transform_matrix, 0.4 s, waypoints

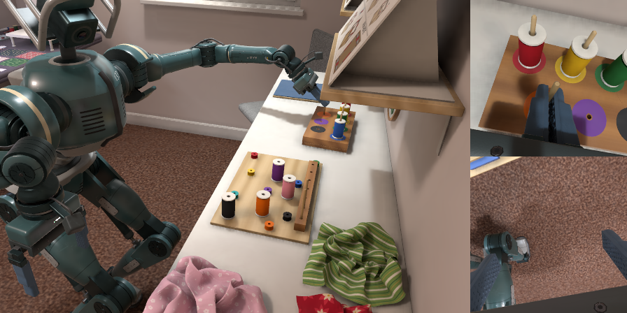R 336 -423 60, 0 0 -100, 0 -100 0, 110. L 632 488 77, 75 2 -66, 3 -100 0, 3. Base. Camera 793 -769 571, -31 81 -50, 93 37 3
right matrix: 1.000 -0.002 0.000 0.336 -0.002 -1.000 -0.001 -0.423 0.000 0.001 -1.000 0.060; gripper: 0.110
left matrix: 0.663 0.032 0.748 0.632 0.025 -0.999 0.021 0.488 0.749 0.005 -0.663 0.077; gripper: 0.003
base: 0.000 0.000 0.000

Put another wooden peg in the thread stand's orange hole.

left matrix: 0.663 0.032 0.748 0.632 0.025 -0.999 0.021 0.488 0.748 0.004 -0.663 0.070; gripper: 0.000
